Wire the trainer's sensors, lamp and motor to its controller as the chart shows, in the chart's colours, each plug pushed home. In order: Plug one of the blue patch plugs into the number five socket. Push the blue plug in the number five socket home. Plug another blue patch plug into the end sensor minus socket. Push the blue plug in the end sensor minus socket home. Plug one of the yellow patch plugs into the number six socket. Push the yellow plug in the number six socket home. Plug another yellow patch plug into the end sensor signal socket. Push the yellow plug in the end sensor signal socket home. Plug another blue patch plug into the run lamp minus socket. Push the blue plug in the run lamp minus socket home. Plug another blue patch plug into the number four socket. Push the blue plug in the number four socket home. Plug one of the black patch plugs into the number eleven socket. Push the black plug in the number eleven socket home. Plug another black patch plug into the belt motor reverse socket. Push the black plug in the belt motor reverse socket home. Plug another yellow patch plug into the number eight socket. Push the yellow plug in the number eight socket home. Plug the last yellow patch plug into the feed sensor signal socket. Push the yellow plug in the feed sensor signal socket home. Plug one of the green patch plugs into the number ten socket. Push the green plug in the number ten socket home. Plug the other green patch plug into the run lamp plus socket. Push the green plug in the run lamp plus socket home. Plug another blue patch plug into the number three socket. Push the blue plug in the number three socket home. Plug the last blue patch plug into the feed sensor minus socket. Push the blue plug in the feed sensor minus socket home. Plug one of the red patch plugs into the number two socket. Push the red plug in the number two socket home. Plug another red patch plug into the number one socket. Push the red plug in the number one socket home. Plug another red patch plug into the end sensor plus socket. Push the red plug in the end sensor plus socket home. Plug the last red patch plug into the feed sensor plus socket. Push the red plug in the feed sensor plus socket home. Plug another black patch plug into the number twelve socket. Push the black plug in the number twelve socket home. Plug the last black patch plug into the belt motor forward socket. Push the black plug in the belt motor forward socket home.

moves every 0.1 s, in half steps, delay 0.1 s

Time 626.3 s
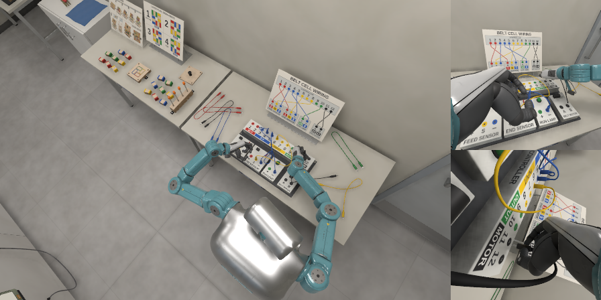C565 R576868401572563528460505592001t517535606i518557608m506545563e582819302 L494830385558571461444500417009t518470606i518436608m506456574e399827343

R498496498510516519500
R500500498508512515500
R500506500
R500508500
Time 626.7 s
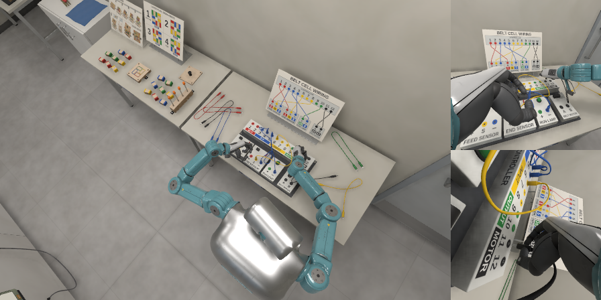C565 R575868400568569526467497594001t517535606i518557608m506545563e583820302 L494830385558571461444500417009t518470606i518436608m506456574e399827343

R498510500
R500510500
R500510500
hold
